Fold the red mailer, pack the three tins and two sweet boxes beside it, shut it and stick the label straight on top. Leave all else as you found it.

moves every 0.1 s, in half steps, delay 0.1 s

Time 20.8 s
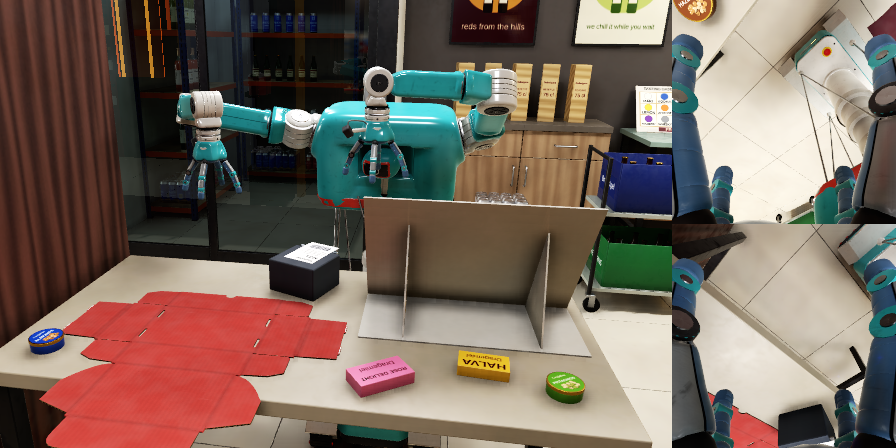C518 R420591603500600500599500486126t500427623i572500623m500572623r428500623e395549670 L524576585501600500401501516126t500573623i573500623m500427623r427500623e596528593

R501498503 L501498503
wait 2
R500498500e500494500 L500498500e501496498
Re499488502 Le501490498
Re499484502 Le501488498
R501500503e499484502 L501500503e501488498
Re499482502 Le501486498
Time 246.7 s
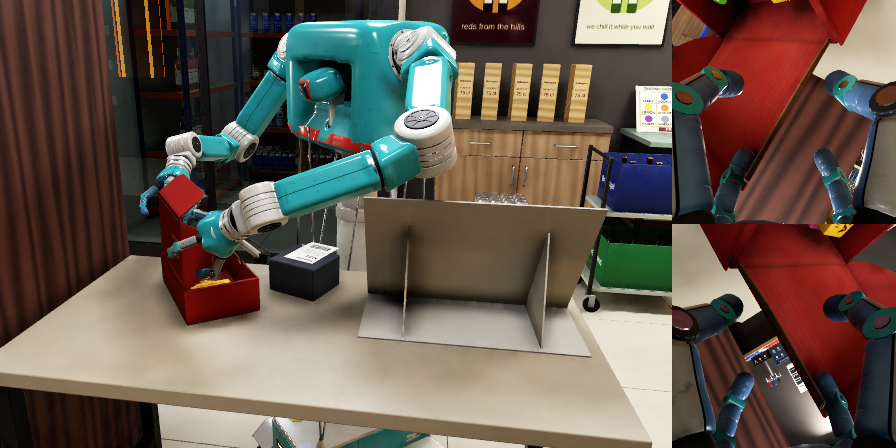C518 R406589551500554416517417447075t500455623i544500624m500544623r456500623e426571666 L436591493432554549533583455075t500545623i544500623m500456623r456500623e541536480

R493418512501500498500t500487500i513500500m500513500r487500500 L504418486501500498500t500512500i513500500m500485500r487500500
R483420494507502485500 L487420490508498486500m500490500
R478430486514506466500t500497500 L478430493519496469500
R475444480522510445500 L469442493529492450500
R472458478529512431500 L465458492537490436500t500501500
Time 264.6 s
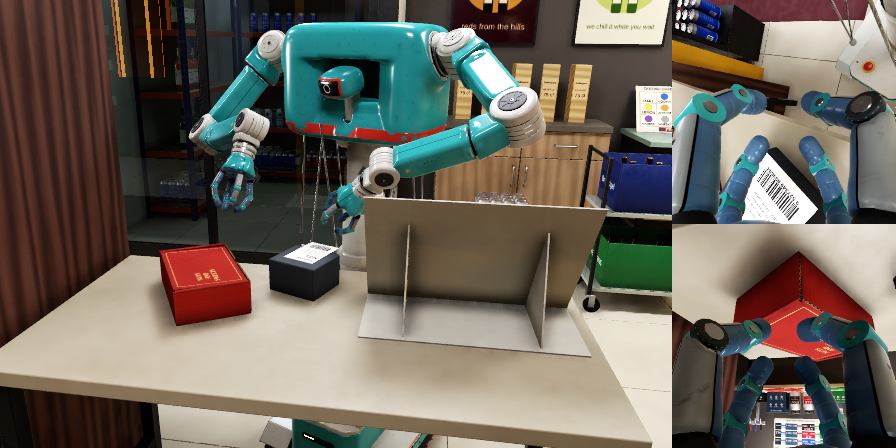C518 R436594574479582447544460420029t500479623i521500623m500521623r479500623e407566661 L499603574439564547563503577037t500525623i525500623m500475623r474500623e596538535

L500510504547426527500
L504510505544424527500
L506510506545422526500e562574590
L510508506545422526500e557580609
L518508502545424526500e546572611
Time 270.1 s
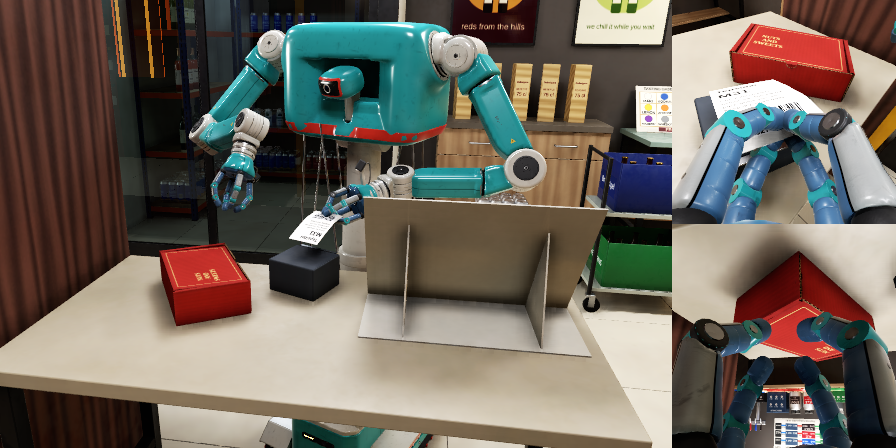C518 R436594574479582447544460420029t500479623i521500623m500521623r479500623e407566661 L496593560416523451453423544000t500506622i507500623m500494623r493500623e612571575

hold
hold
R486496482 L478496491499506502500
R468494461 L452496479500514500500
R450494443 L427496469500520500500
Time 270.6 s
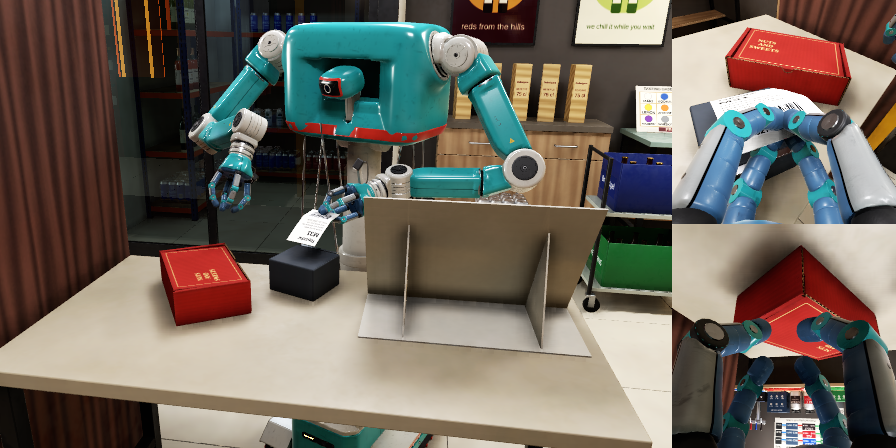C518 R433593570478582447544460420029t500479623i521500623m500521623r479500623e407564659 L491593558414523455456423546000t500506622i507500623m500494623r493500623e608571571

R440492430 L412494464500526500500
R433490423 L402494458500532500500t500491495i487499493m499515491r515500491
R431488422 L394494455502534501500t500490493i485499491m499517489r517500489
R440490430 L388492454503534499500t500489493i483499490m499518488r519500488e397454424
R450492443 L388490454500536500500t500488492i482499489m499519487r519500487e389448433
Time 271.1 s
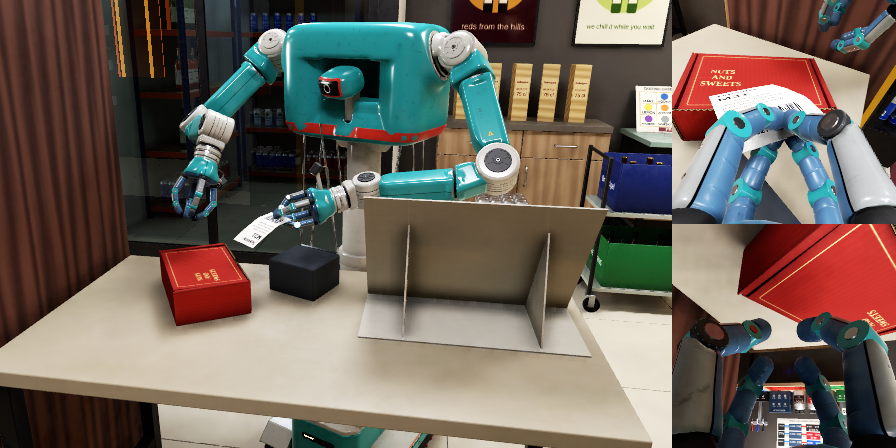C518 R416592549478582447544460420029t500479623i521500623m500521623r479500623e404556646 L462593547404523483471423557000t500506622i507500623m500494623r493500623e584563550

R464492459 L390490453500534500500i483499489m499519487
R476492474 L399496458501532498500t500489493i483499489m499519487
R489494488498500499500 L419504468500526500500i483499489m499519487r519500487
L447518479498516499500i483499489m499519487
L473526490500508500500t500491494i486498491m499516490r517500489
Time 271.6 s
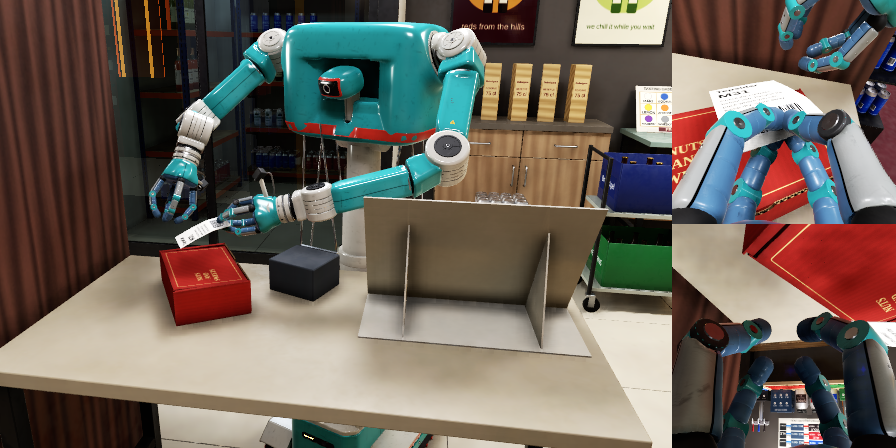C518 R409591542479582447544459420029t500479623i521500623m500521623r479500623e404553642 L439593538403522507487423562000t500506622i507500623m500494623r493500623e560559548

L488526497t500493495i489498493m499513492r514500491
L497518501t500493496i489498494m499513492
Li489498494m499513492r514500492
Li489498494m499514492
Li488498494m499513492
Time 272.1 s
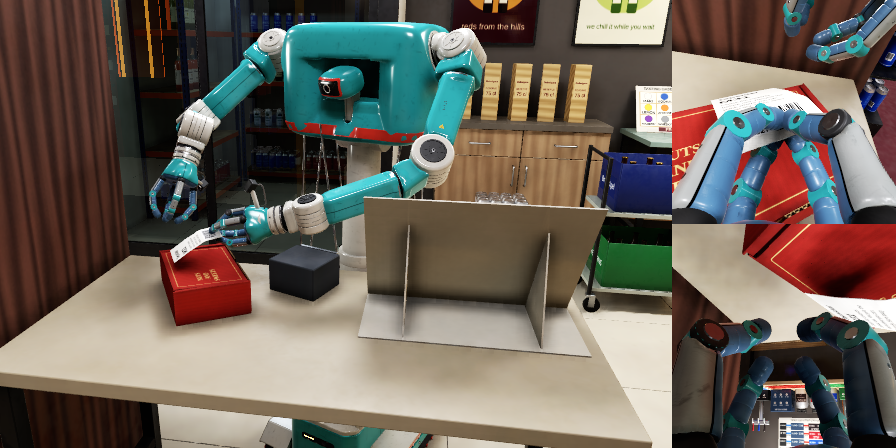C518 R410591542479582447544459420029t500479623i521500623m500521623r479500623e404554642 L436598537403522509488423563000t500506622i507500623m500494623r493500623e553562553

Li488498494m499514492
Li488498493m499514491
L502496501t500492495i488498493m499514491
L502494501i488498493m499514491
Li489498493m499514491
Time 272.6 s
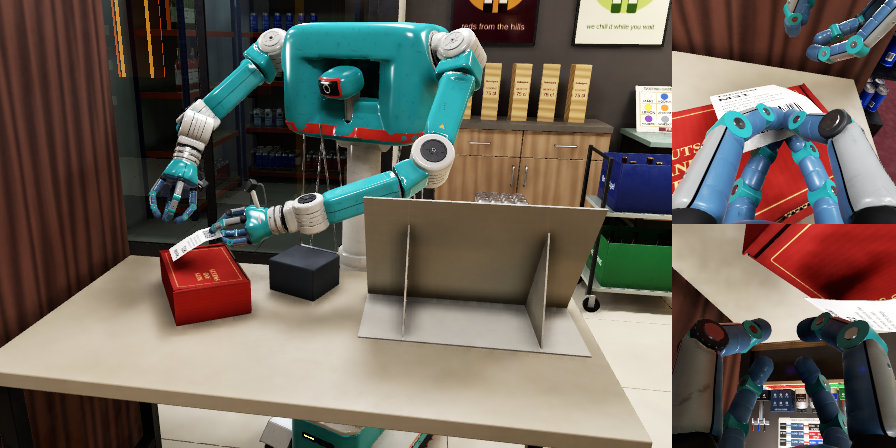C518 R410591543479582447544459420029t500479623i521500623m500521623r479500623e404554642 L436598537403522509488423563000t500506622i507500623m500494623r493500623e553562553

Li489498493m498514491
Li489498494m498514492
Li488498494m498514492
R509500489 L503502502i489498494m498514492
R523506470 L505510503i488498493m498514491
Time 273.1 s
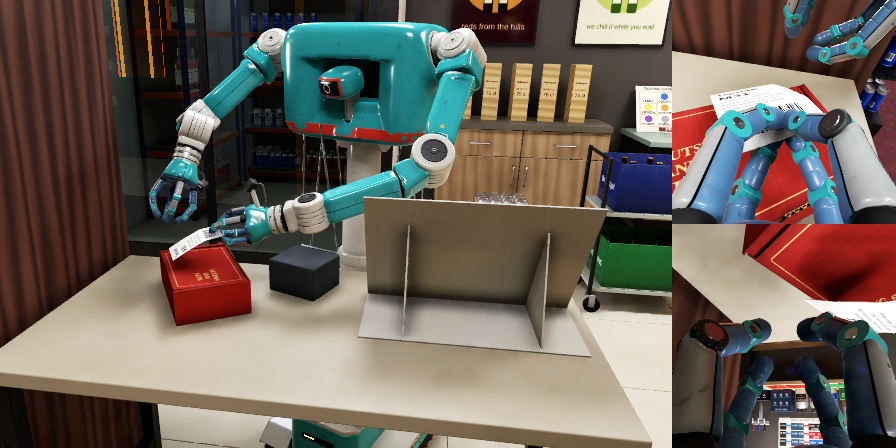C518 R410591542479582447544459420029t500479623i521500623m500521623r479500623e404554642 L436598537403522509488423563000t500506622i507500623m500494623r493500623e553561553

R531514453 L505520503501500498500i488498493m498514491r515500491
R531524446 L504524500500500496500i489498493m498514491r514500491
R524532449 L503524502501500494500i489498494m498514492
R520540456 L503524502504500490500i489498494m498514492
R516542467 L503520502505500489500i489498494m498514492r514500492
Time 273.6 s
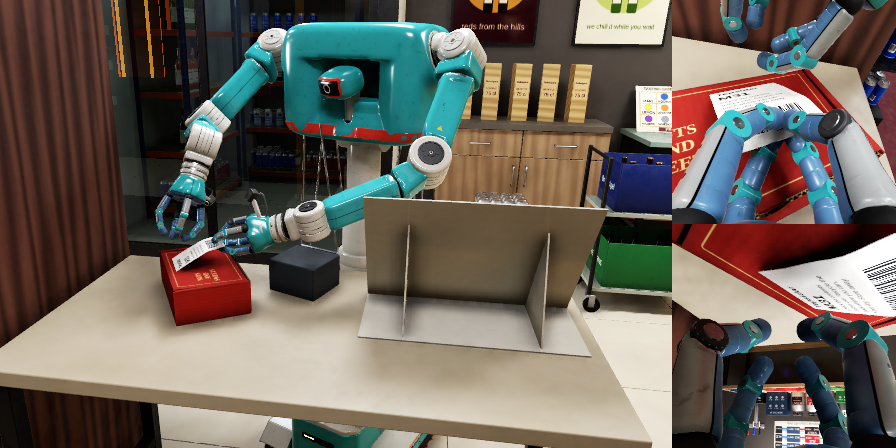C518 R417599528479582447544459420029t500479623i521500623m500521623r479500623e416553628 L437605537404527510484423561000t500506622i507500623m500494623r493500623e551562555

R511540479 L503514502506500487500i489497493m498514491r515500491
R506534490 L504508500504500490500i489497494m498514492
R504530498 L503502499i489497494m498514492r514500492
R501524503 L502498501501500498500i489497494m498514492
R502516504 Li489497494m498514491r515500491
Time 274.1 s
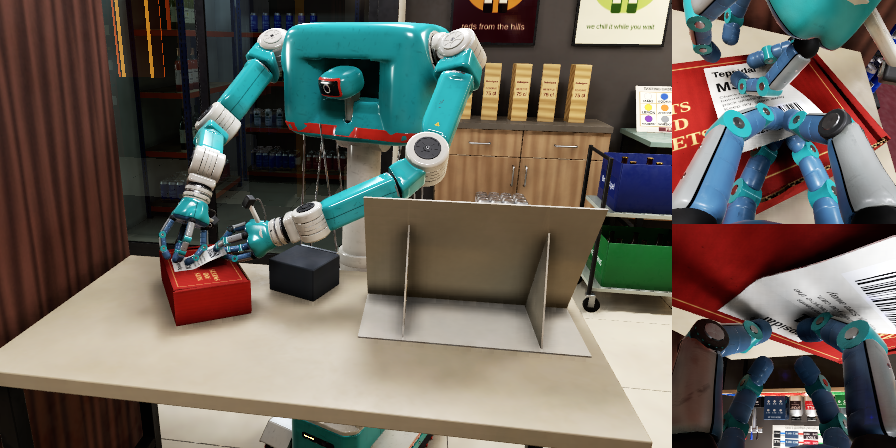C518 R419608524479582446544459420027t500480622i521500623m500521623r479500623e422553625 L438608537406533511479422559000t500506622i508500623m500494623r493500623e550560553

R501516503 Li488497493m498516490
R501514503t500496502 Lt499490494i486497492m498517489r517500489
Rt500494503i503500502 L500498500t499489493i484497490m498519487r518500488
Rt500493503i504500502 Lt499488493i483497490m498519487r519500487
Rt500492504 Lt499490494i487497492m498516490r516500490
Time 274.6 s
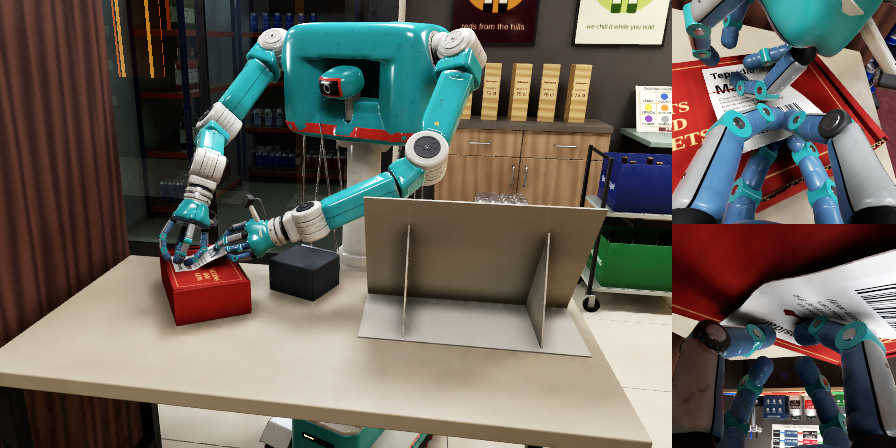C518 R419609524479581446545459420025t500483621i518500622m500521623r479500623e422553624 L438608538406533511479422559000t500506622i507500623m500494623r493500623e550560553

Ri505500503 Lt500495497i493498496m499509495r509500495
Rt500491504i506500503 Lt500501500i501500500m500501500r500500501
Rt500490504 Lt500502500i501500500m500499500r499500500
Rt500489504i507500503 Lt500503500i502500500m500497500r498500500
Rt500488505 Lt500503500i503500500m500496500r497500499
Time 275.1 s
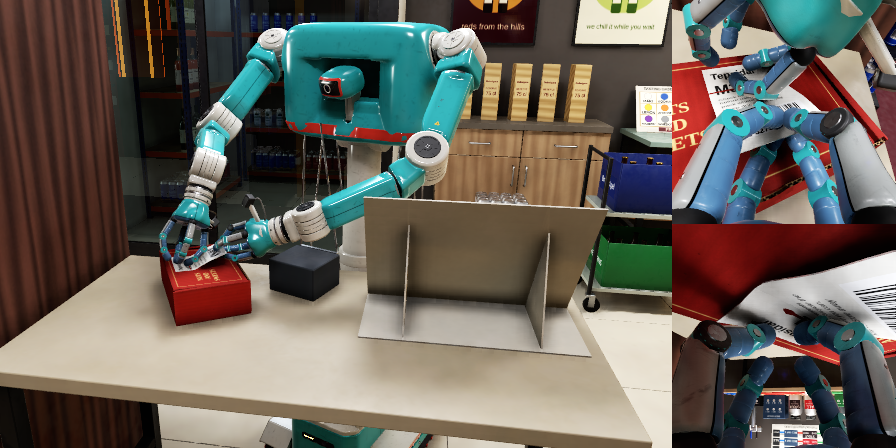C518 R419609524479581446545459420025t500483622i518500622m500521623r479500623e422553624 L438608538406533511479422559003t500509622i509500623m500493624r491500624e550560553

Rt500487505i508500503 Lt500503500m500496500r497500499
Ri509500503 Li502500500
Rt500486505 Lt500500499m500497500
Rt500486504 Lm500497500
Rt500485504i509500502 L504498498m500497500
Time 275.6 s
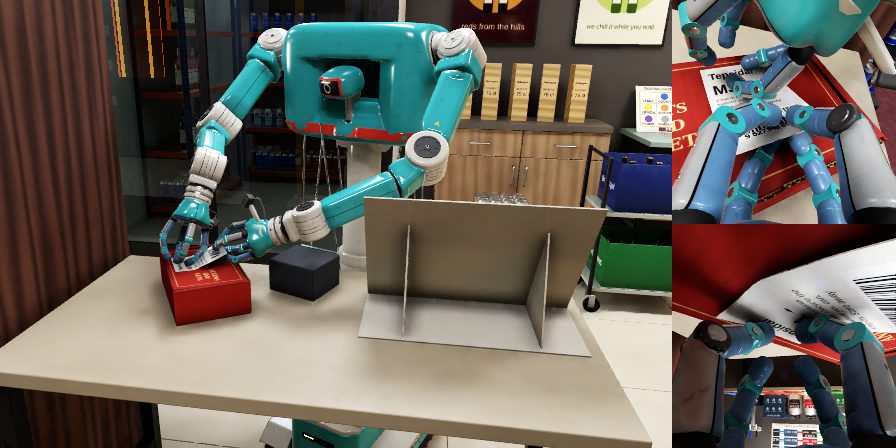C518 R419608524479581446545459421026t500481622i520500623m500521623r479500623e422553624 L438608538406533511479422559007t500511622i512500623m500490623r488500623e550560553

L506498499
Rt500485504 L507500497t500500501m500498500
Rt500485504 L506500499
Ri508500503 L507500500m500499500
Rt500484505 L507500500
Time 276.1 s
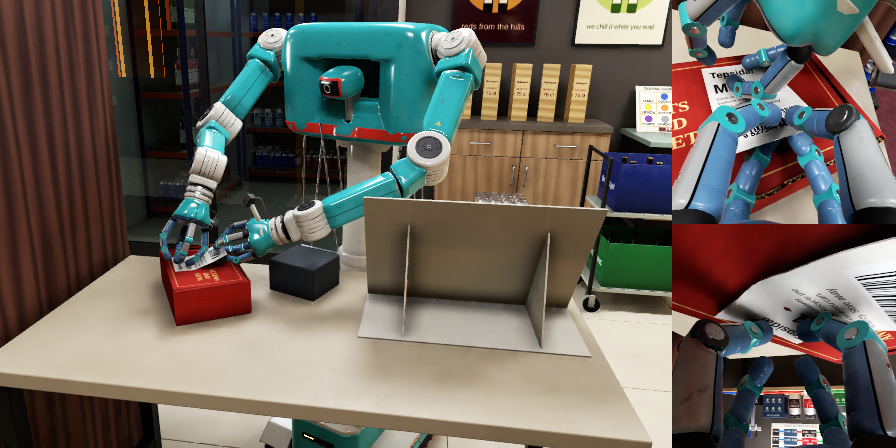C518 R420608524479581446545459421027t500480622i521500623m500521623r479500623e422553624 L438608538406533511479422559010t500511622i512500623m500487623r488500623e551560552

L507500500m500501500r501500500
L506500501
Ri508500502 L505500503
L505500503r502500499
Rt500485504 L506500501
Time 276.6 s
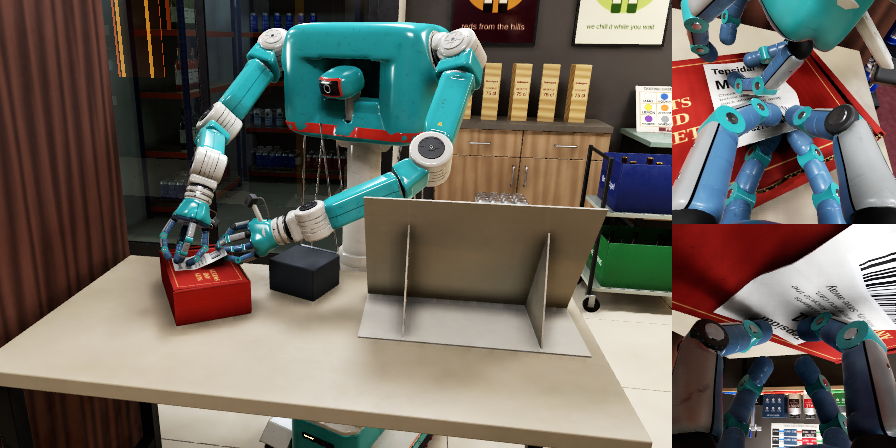C518 R420608524479581446545459421028t500480623i522500623m500521623r479500623e422553624 L439608538406533510479422559009t500511622i512500623m500488623r488500624e552560552

L508500503m500501500
Ri507500502
L503498502t500501500i501500500m500498500r499500500
L504498500t500502500m500498500r498500500
L507500500t500502501
